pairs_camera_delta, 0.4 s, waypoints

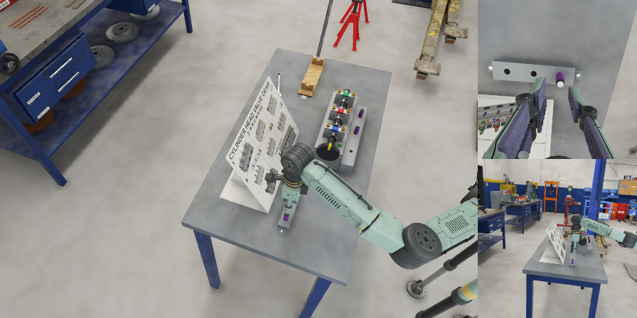R 166 147 1117, 3 60 80, -29 77 -57, 30. Base. Camera 1107, -3 -60 -80

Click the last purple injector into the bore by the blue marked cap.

position x=-3 y=+7 z=+3 rotation rx=-0.2 ry=-0.3 rz=+0.2
